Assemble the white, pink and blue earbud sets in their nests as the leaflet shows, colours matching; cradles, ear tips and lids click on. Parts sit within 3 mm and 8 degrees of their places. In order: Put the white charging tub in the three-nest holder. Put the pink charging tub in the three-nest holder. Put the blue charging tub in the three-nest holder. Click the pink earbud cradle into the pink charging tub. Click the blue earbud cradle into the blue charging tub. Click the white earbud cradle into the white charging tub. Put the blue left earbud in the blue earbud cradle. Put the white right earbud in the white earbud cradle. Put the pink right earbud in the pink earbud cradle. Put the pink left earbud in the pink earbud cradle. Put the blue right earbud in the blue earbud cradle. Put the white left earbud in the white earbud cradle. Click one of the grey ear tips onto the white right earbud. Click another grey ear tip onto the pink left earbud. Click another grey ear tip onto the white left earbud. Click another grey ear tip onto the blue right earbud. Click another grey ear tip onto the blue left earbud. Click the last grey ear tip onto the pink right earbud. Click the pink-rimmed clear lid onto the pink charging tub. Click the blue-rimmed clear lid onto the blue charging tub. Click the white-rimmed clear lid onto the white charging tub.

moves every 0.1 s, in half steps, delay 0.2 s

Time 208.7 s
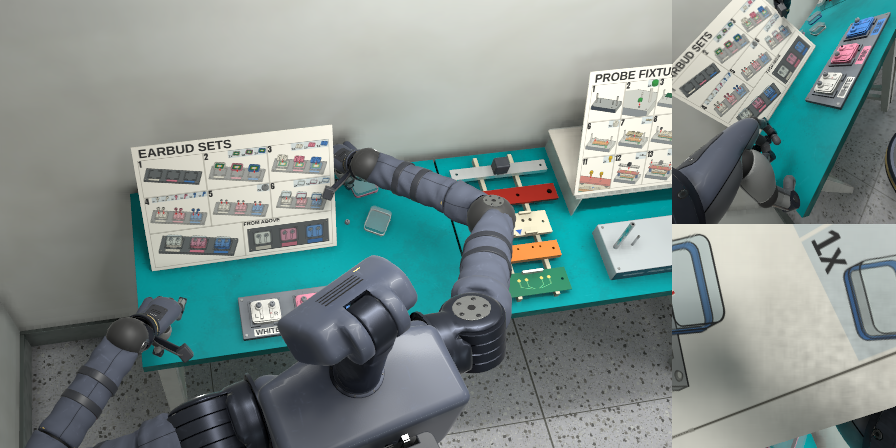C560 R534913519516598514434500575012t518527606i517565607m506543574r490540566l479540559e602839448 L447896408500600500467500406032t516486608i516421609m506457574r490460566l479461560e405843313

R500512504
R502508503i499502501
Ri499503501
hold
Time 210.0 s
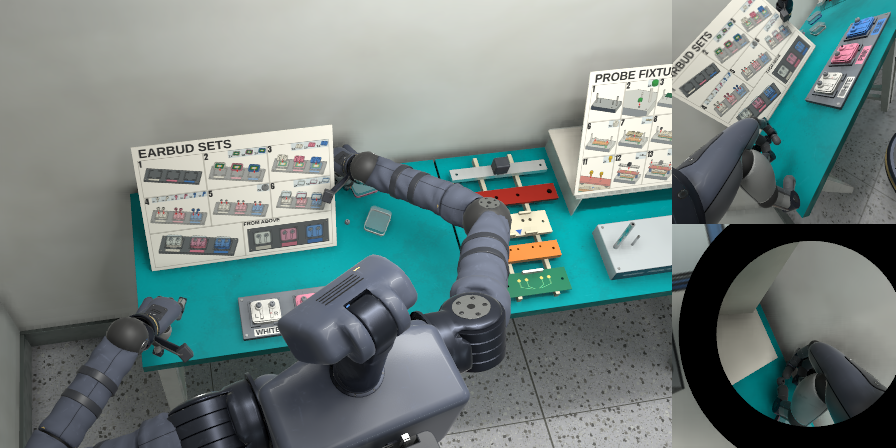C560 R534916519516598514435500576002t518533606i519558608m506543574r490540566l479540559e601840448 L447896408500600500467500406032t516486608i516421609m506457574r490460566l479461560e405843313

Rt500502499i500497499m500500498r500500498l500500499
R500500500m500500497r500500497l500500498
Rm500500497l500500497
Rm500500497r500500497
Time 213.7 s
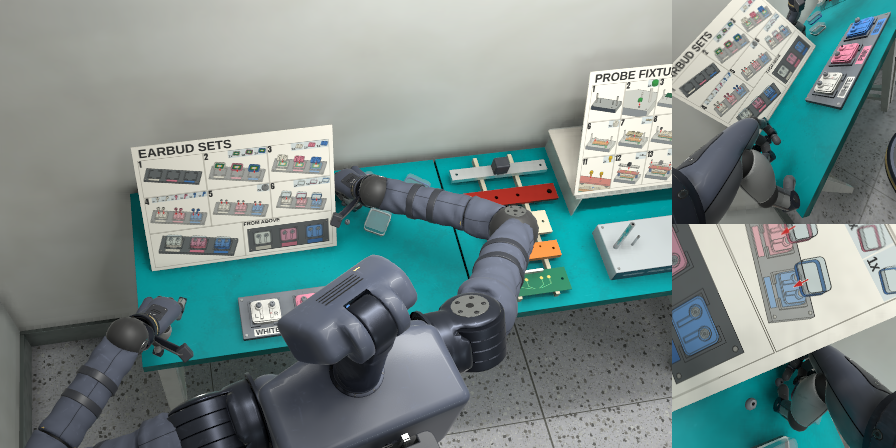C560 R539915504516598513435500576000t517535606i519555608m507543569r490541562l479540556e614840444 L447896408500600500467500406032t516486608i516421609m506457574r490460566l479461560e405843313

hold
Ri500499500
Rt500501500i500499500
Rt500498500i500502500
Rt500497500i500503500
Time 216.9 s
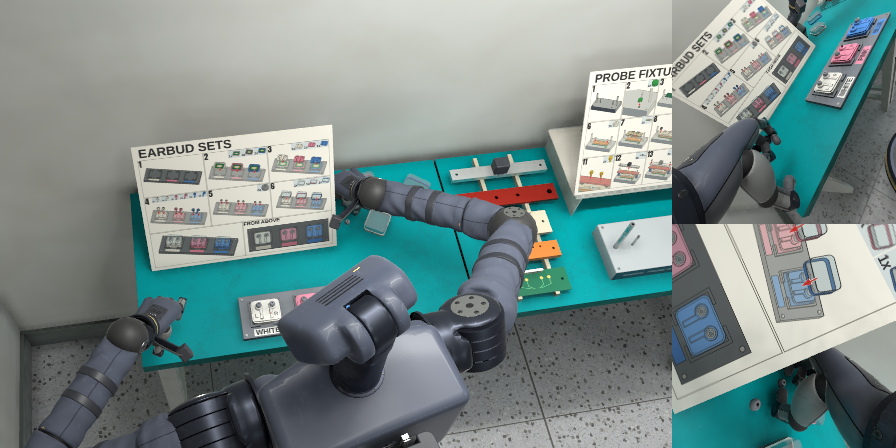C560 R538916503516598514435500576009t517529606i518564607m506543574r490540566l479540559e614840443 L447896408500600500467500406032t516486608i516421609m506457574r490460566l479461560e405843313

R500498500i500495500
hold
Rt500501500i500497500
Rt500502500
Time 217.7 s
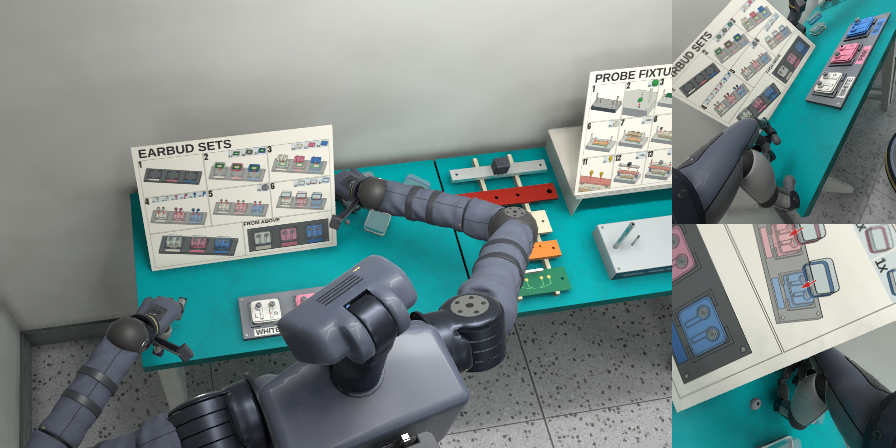C560 R538916503516598513435500576001t517534606i518558608m506543574r490540566l479540559e614840443 L447896408500600500467500406032t516486608i516421609m506457574r490460566l479461560e405843313

Ri500497499m500500497r500500497
Rm500500497l500500498
Rr499501498
R500500500t500502499
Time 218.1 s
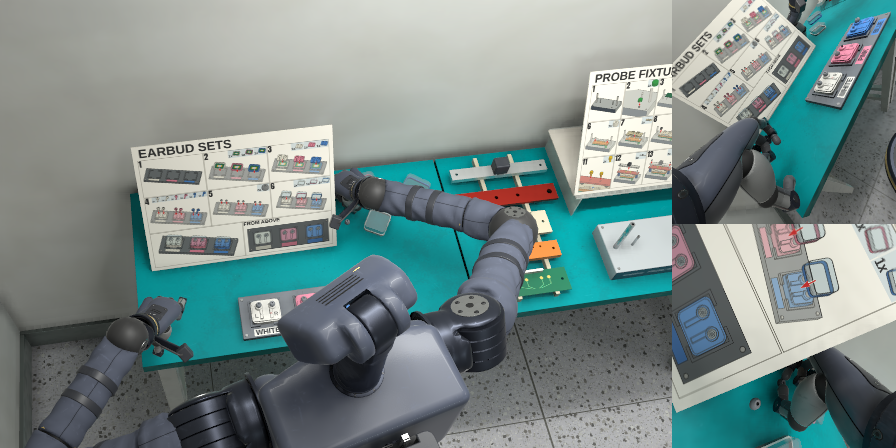C560 R538916503516598513435500576001t517534606i519556608m506543570r490540562l478540556e614840443 L447896408500600500467500406032t516486608i516421609m506457574r490460566l479461560e405843313

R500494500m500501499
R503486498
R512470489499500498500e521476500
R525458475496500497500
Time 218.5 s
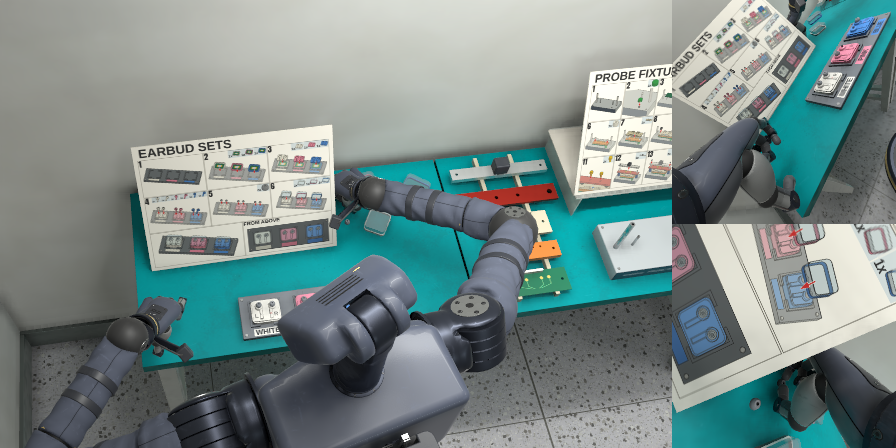C560 R538915503516598513435500576001t517534606i519556608m506544568r490541561l478540555e614840443 L447896408500600500467500406032t516486608i516421609m506457574r490460566l479461560e405843313

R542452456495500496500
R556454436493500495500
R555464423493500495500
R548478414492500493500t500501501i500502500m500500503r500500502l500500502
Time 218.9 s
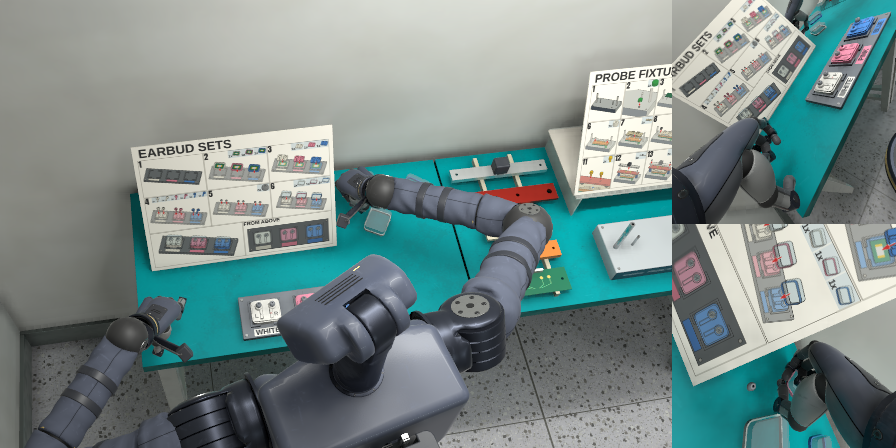C560 R544907497518598512435503576000t517535606i519555608m506544568r490541561l478540555e621834442 L447896408500600500467500406032t516486608i516421609m506457574r490460566l479461560e405843313

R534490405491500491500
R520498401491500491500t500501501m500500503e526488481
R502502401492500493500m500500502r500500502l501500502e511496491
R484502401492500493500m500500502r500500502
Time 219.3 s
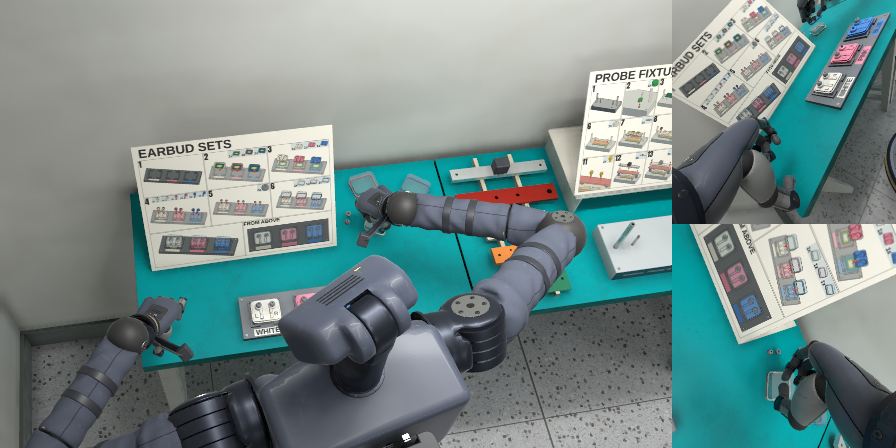C560 R554902478522597506435510575000t518536606i519556607m506544570r490541563l478540557e634829435 L447896408500600500467500406032t516486608i516421609m506457574r490460566l479461560e405843313

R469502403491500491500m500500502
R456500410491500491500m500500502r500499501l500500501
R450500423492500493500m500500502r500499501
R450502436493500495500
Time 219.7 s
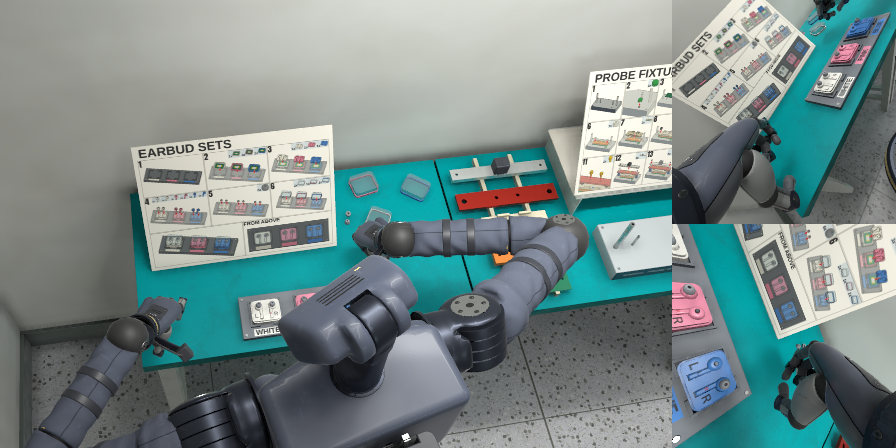C560 R550902454528596500436519575000t518537606i519557607m506544573r490541565l479540559e630833436 L447896408500600500467500406032t516486608i516421609m506457574r490460566l479461560e405843313

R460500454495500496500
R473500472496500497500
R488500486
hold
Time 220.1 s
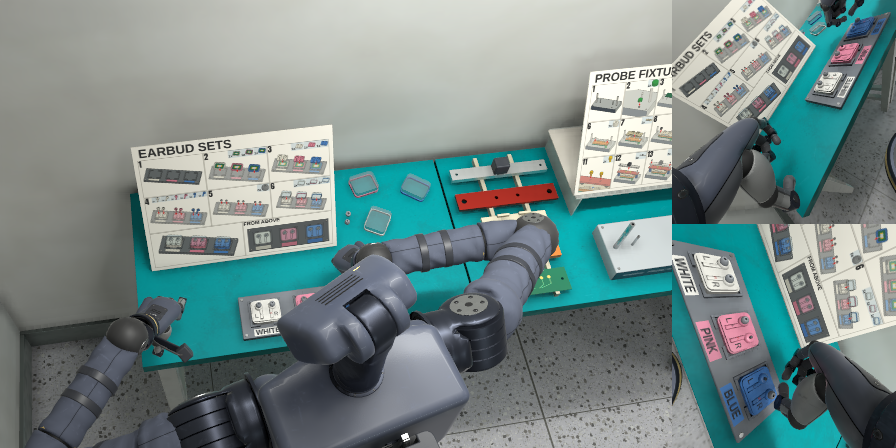C560 R541902442531595496437524574000t518537606i519557607m506544574r490540566l478539559e620840440 L447896408500600500467500406032t516486608i516421609m506457574r490460566l479461560e405843313

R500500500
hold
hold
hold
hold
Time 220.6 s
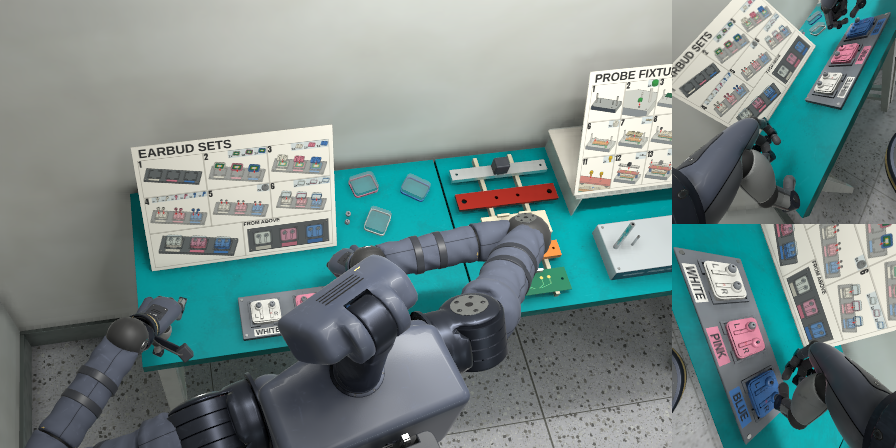C560 R540902441532595495437525573000t518537606i519557607m506544574r490540566l478539559e620840440 L447896408500600500467500406032t516486608i516421609m506457574r490460566l479461560e405843313

R508502514501500502500t500491501i499509500
R517506530500498504500t500490500i499510500e527478494
R527508552500498509500i499508500
R533510571502496512500
R534514582502496515500
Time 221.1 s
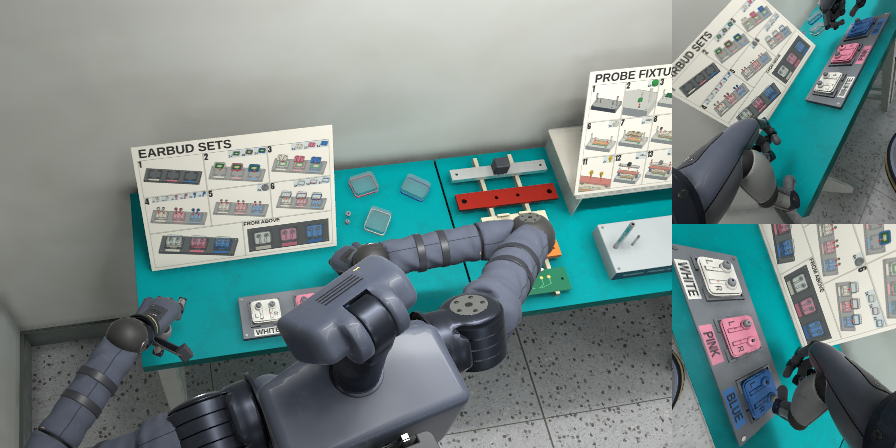C560 R542903445529595496436523573010t518529607i518565607m506544574r490540566l478539559e625836439 L447896408500600500467500406032t516486608i516421609m506457574r490460566l479461560e405843313

R530514586503496517500
R521514591503496517500
R512514592503496517500
R498514591503496517500
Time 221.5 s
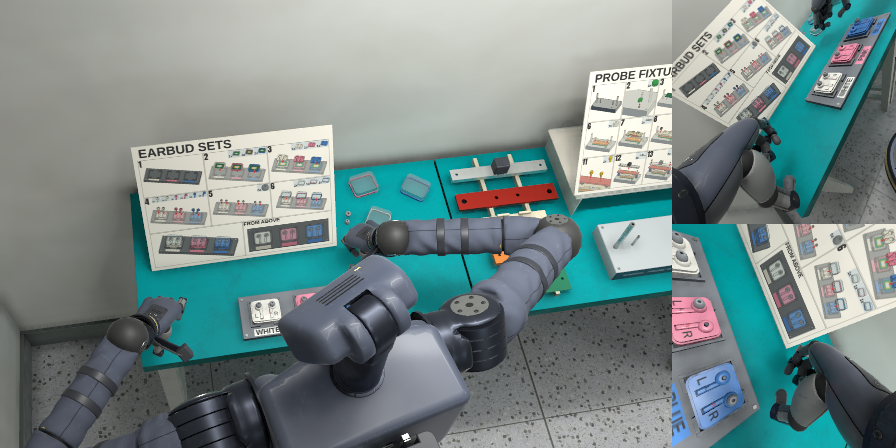C560 R549906463519598498431515571013t518527606i518566607m506544574r490540566l478539559e633831434 L447896408500600500467500406032t516486608i516421609m506457574r490460566l479461560e405843313

R484512587502498515500e478502517
R469512572502498515500e467508523
R461510556501498513500e464512522
R465508536500498509500
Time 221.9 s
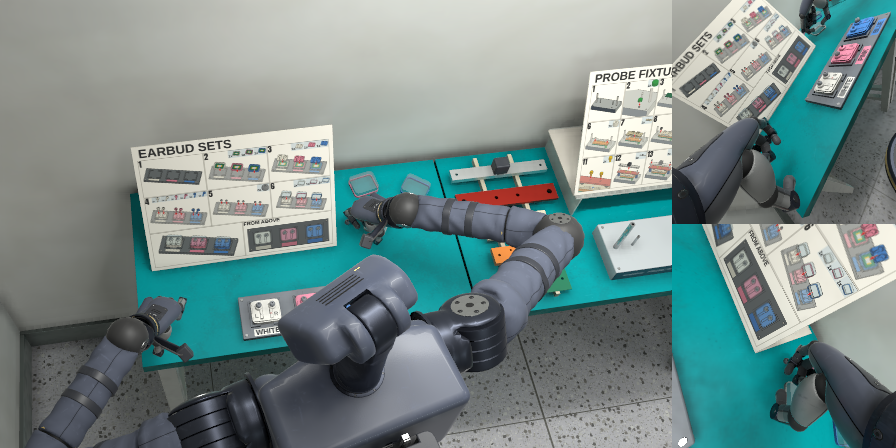C560 R547909483507600499428506570013t518527606i518566607m506544574r490540566l478539559e629832437 L447896408500600500467500406032t516486608i516421609m506457574r490460566l479461560e405843313

R473504522501498506500
R486504508
hold
hold
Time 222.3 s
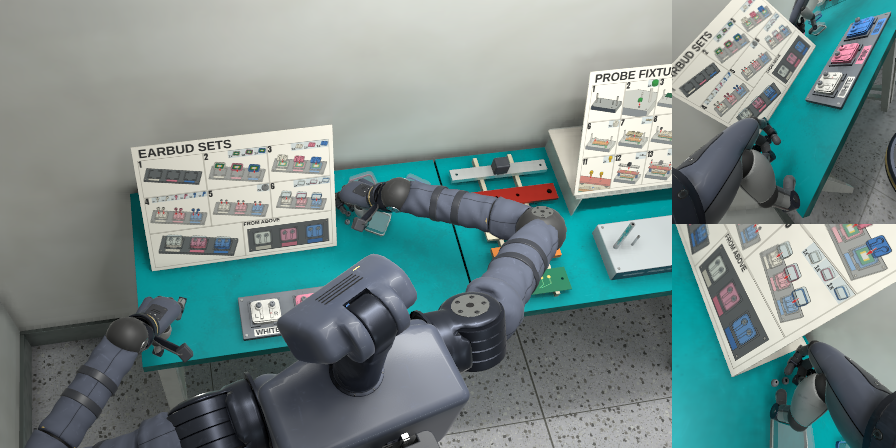C560 R540910490501600499427501568013t518527606i518566607m506544574r490540566l478539559e625833440 L447896408500600500467500406032t516486608i516421609m506457574r490460566l479461560e405843313

hold
hold
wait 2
R500510500
R500520500
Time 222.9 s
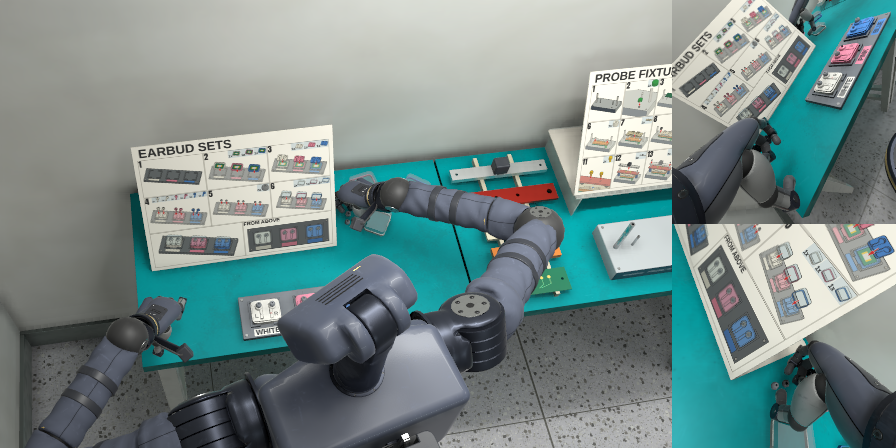C560 R539910490501600499427501568013t518527606i518566607m506544574r490540566l478539559e624834440 L447896408500600500467500406032t516486608i516421609m506457574r490460566l479461560e405843313

R500524500
R500522500
R502518499
R502512499
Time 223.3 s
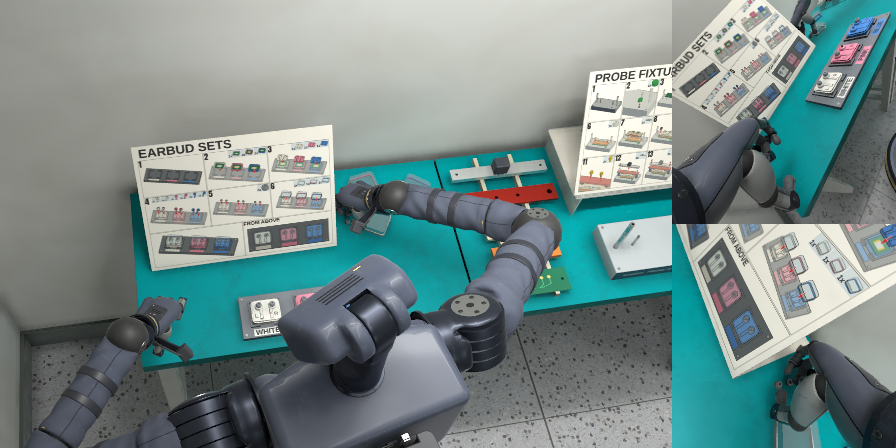C560 R539914490501600499427501568013t518527606i518566607m506544574r490540566l478539559e623835440 L447896408500600500467500406032t516486608i516421609m506457574r490460566l479461560e405843313

hold
R499502498
hold
Ri499501501
Rt500504500i500497501
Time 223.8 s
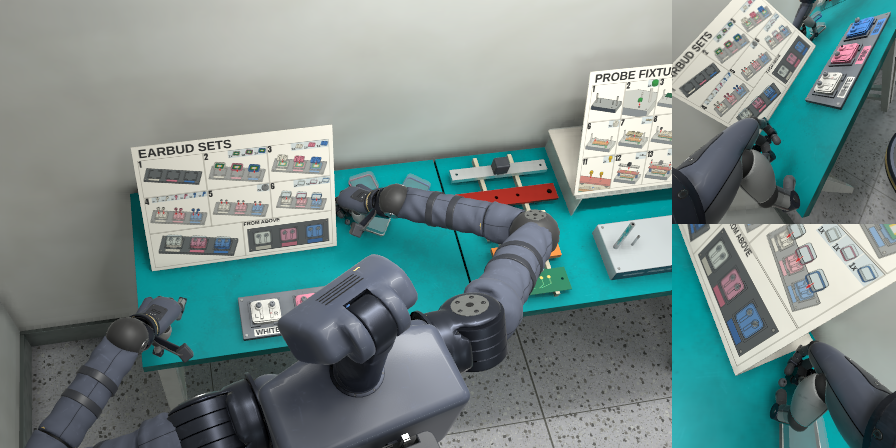C560 R540917490501600499427501568013t518527606i518566607m506544574r490540566l478539559e623837440 L447896408500600500467500406032t516486608i516421609m506457574r490460566l479461560e405843313

R500500500t500505500i501491501
R500498500i501496501
Rt500503500i501495500
Ri500497500
Rt500502500
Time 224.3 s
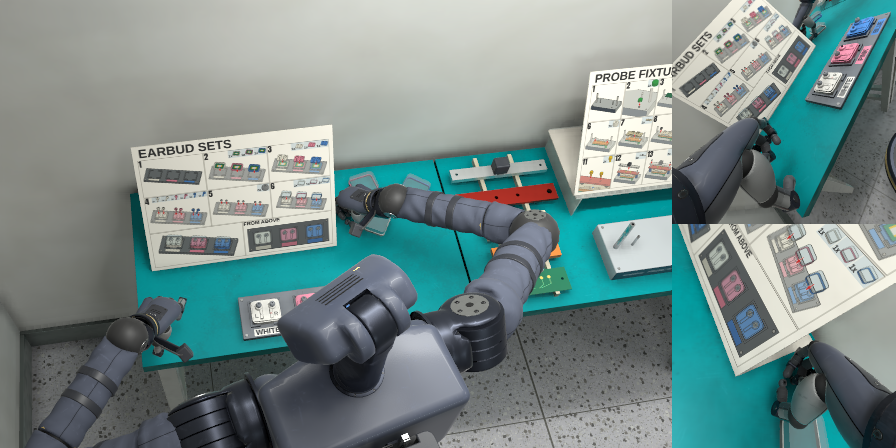C560 R539916490501600499427501568005t518532606i518560608m506544574r490540566l478539559e623837440 L447896408500600500467500406032t516486608i516421609m506457574r490460566l479461560e405843313

Rt500503500i500498500
Rt500504500
Rt500500499i500498499
Rt500500499i500497499m500500497r500500498l501500498
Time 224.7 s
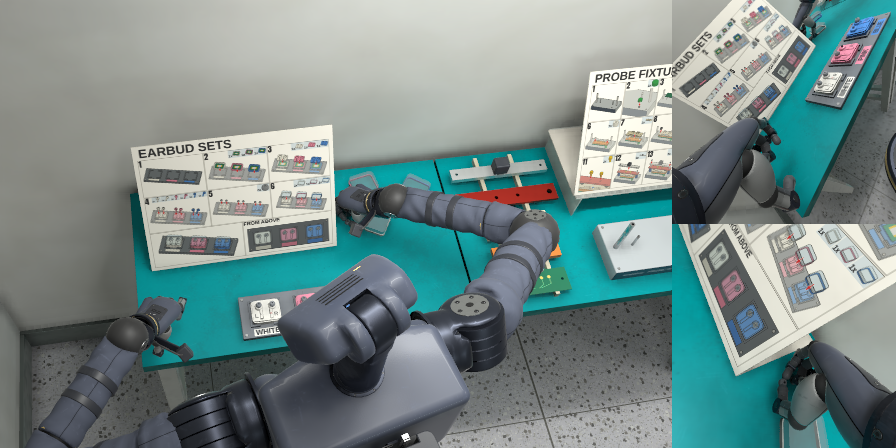C560 R539916490501600499427501568002t518534607i518558608m506544574r490540566l478539559e623837440 L447896408500600500467500406032t516486608i516421609m506457574r490460566l479461560e405843313

Rt500501499r500500497
Rm500500497l501500497
Ri500497499m500500497r500501497
Rl500501498
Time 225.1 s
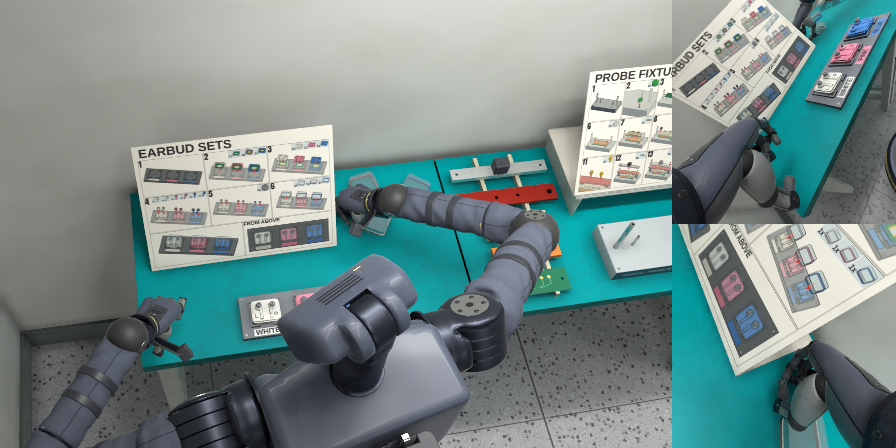C560 R539916490501600499427501568001t517534606i518557608m506544571r490540564l479540558e623837440 L447896408500600500467500406032t516486608i516421609m506457574r490460566l479461560e405843313

Rt500502499m500500498
R500500500
R500494500
R502486499500502500500
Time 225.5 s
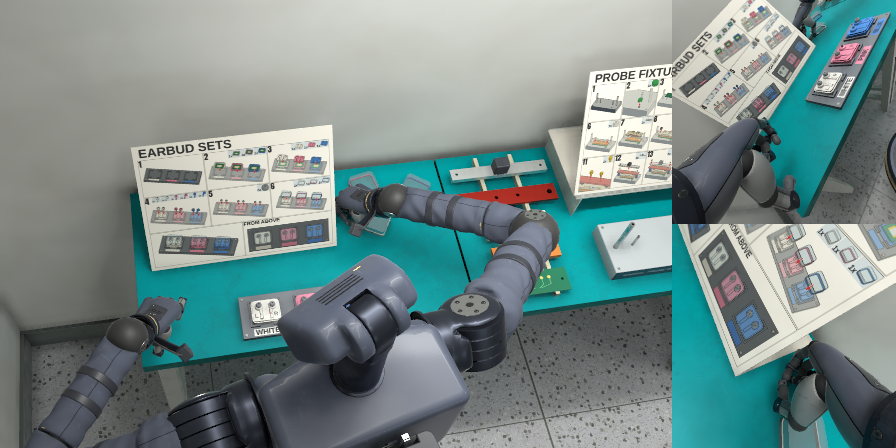C560 R539916490501600499427501568001t517534606i518556608m506544569r490541561l478540555e623837440 L447896408500600500467500406032t516486608i516421609m506457574r490460566l479461560e405843313

R509478500499510498500
R520472495495518496500
R530468472491518491500
R533470445487512489500
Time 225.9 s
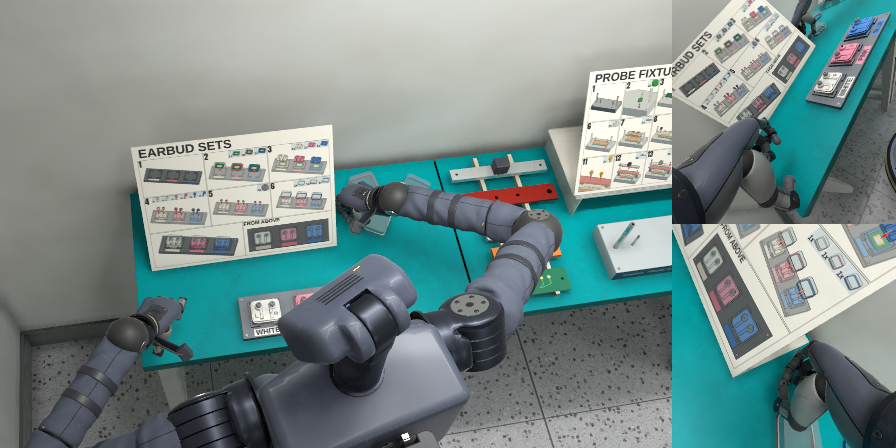C560 R542912489502600498432503573001t517534606i518556608m506544568r490541561l478541555e625835439 L447896408500600500467500406032t516486608i516421609m506457574r490460566l479461560e405843313

R525488422489496488500
R512510406490480490500e521488488
R500518402491478491500
R492510404492484493500
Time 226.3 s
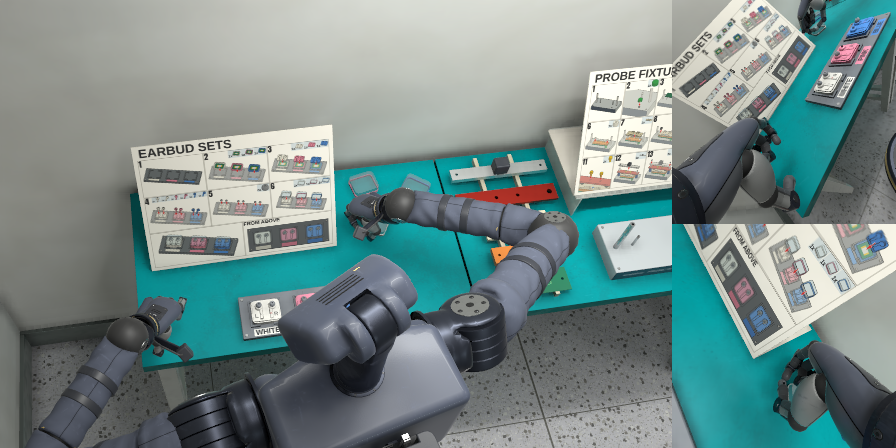C560 R547909473510599490432514571001t517534606i518556608m506544568r490541561l478541555e631831436 L447896408500600500467500406032t516486608i516421609m506457574r490460566l479461560e405843313

R484488406492492493500
R474464413493498492500
R470462423
R473472431495500496500
